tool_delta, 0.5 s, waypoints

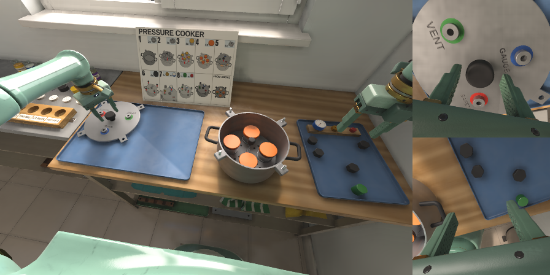R 407 339 271, 0 100 0, 97 0 -25, 71. L -403 480 469, 1 100 1, -62 2 -78, 56. Base. Head 8 54. Camera 1316, 0 81 59, 100 0 0

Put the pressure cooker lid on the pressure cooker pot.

R500500500 L500500513500500500460 B500500500
